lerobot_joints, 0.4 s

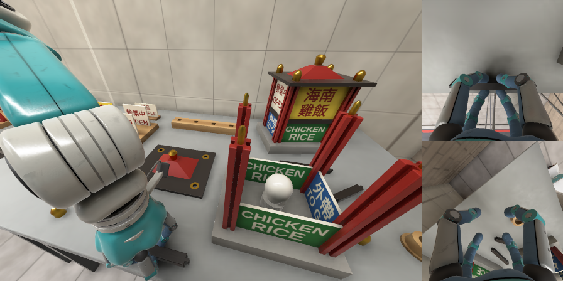R joints 81 88 -101 114 -89 60 120, 388 -417 130, 1 0 -100, -19 98 0, 55, tips 0 -34 123, 34 0 123, 0 34 123, -34 0 123. L joints 67 40 -104 132 -128 72 71, 222 149 15, -2 0 -100, 73 -68 -1, 22, tips 0 18 122, 18 0 123, 0 -17 122, -17 0 122. Torso joints 418. Base. Head 15 35. Camera 162 23 307, 79 21 -57, 26 -97 0
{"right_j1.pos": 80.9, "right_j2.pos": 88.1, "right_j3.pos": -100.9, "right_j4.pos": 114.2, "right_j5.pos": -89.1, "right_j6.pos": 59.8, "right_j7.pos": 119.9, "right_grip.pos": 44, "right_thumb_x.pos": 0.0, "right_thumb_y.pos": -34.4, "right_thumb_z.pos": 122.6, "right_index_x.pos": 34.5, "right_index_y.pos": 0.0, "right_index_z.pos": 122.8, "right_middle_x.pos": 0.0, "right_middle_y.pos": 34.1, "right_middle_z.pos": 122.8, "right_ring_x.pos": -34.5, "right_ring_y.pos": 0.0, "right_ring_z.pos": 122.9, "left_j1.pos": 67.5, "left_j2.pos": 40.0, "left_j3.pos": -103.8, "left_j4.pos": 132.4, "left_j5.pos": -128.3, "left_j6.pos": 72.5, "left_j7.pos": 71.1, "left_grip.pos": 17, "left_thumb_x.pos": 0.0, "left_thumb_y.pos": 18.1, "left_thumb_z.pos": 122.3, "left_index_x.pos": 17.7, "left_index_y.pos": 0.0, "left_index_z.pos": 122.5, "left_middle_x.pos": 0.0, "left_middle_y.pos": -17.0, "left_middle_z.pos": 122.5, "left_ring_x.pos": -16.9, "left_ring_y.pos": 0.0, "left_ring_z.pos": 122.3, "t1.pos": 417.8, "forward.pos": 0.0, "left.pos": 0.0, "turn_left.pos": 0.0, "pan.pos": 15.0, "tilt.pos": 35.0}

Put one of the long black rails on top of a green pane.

{"right_j1.pos": 80.9, "right_j2.pos": 88.2, "right_j3.pos": -100.9, "right_j4.pos": 114.1, "right_j5.pos": -89.0, "right_j6.pos": 59.8, "right_j7.pos": 119.8, "right_grip.pos": 43, "right_thumb_x.pos": 0.0, "right_thumb_y.pos": -34.4, "right_thumb_z.pos": 122.6, "right_index_x.pos": 34.2, "right_index_y.pos": 0.0, "right_index_z.pos": 122.8, "right_middle_x.pos": 0.0, "right_middle_y.pos": 34.2, "right_middle_z.pos": 122.8, "right_ring_x.pos": -33.9, "right_ring_y.pos": 0.0, "right_ring_z.pos": 122.8, "left_j1.pos": 72.0, "left_j2.pos": 40.8, "left_j3.pos": -101.1, "left_j4.pos": 136.4, "left_j5.pos": -122.8, "left_j6.pos": 74.2, "left_j7.pos": 72.8, "left_grip.pos": 6, "left_thumb_x.pos": 0.0, "left_thumb_y.pos": 10.7, "left_thumb_z.pos": 119.0, "left_index_x.pos": 5.1, "left_index_y.pos": 0.0, "left_index_z.pos": 116.6, "left_middle_x.pos": 0.0, "left_middle_y.pos": -5.2, "left_middle_z.pos": 116.7, "left_ring_x.pos": -6.2, "left_ring_y.pos": 0.0, "left_ring_z.pos": 116.6, "t1.pos": 417.5, "forward.pos": 0.0, "left.pos": 0.0, "turn_left.pos": 0.0, "pan.pos": 14.9, "tilt.pos": 35.0}
